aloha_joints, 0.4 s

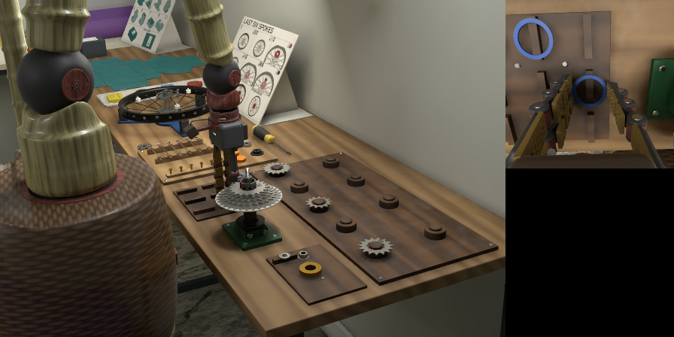R joints -29 11 46 109 0 15 23, 379 194 838, -1 0 -100, 9 -100 0, 43. Torso joints 269. Camera -1 -1190 1487, 28 88 -38, 94 -32 -6
[-0.504, 0.194, 0.796, 1.899, 0.005, 0.256, 0.410, 0.33, 0.269]

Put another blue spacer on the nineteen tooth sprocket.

[-0.479, 0.057, 0.721, 1.981, 0.004, 0.385, 0.386, 0.29, 0.269]
